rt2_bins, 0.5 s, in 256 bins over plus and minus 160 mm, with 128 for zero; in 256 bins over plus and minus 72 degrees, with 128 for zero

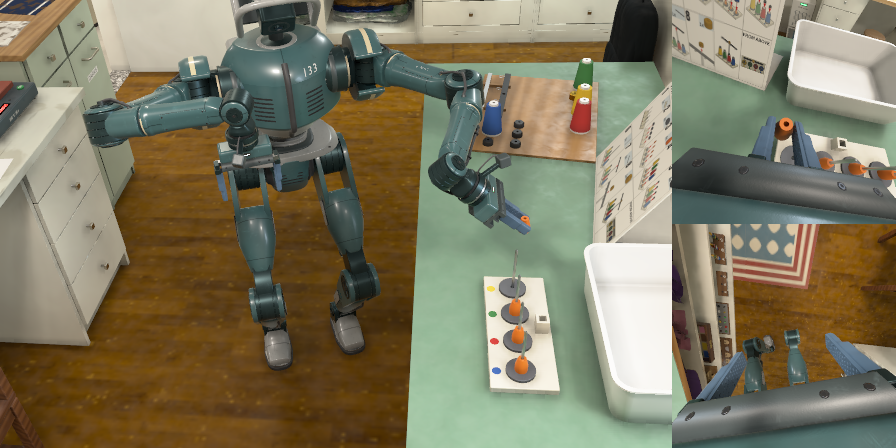R 392 -140 210, 0 0 -100, 0 -100 0, 110. L 637 396 165, 25 73 -64, 94 -34 -1, 24. Base. Camera 1728 -196 1168, -76 14 -63, 23 97 -7

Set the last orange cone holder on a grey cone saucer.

0 128 128 128 128 128 128 0 152 112 126 128 128 128 253 128 128 128
